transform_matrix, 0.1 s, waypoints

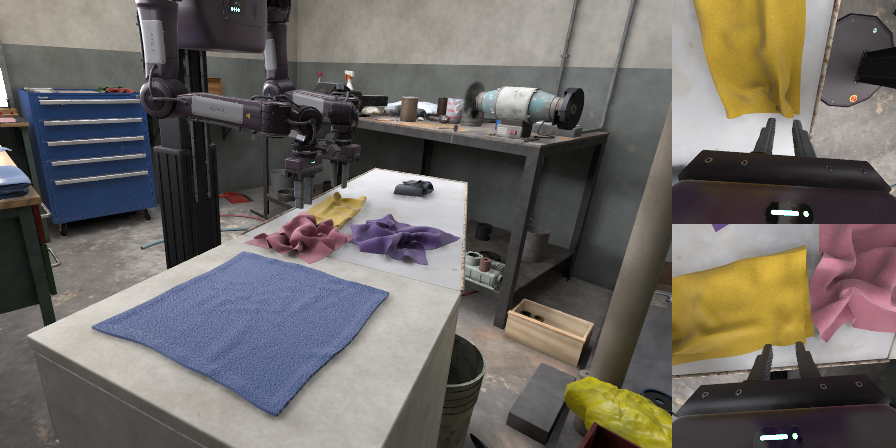R 390 -104 842, 0 0 -100, -1 -100 0, 33. L 384 117 843, 0 -1 -100, -100 0 0, 24. Base. Camera 910 -1006 1160, -40 85 -34, 90 44 4
right matrix: 1.000 -0.008 -0.003 0.390 -0.008 -1.000 0.002 -0.104 -0.003 -0.002 -1.000 0.842; gripper: 0.033
left matrix: -0.005 -1.000 0.000 0.384 -1.000 0.005 -0.006 0.117 0.006 0.000 -1.000 0.843; gripper: 0.024
base: 0.000 0.000 0.000

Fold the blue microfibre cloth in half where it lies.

right matrix: 1.000 -0.008 -0.003 0.388 -0.008 -1.000 0.001 -0.105 -0.003 -0.001 -1.000 0.871
left matrix: -0.005 -1.000 -0.002 0.383 -1.000 0.005 -0.004 0.118 0.004 0.002 -1.000 0.872
base: 0.000 -0.001 0.000
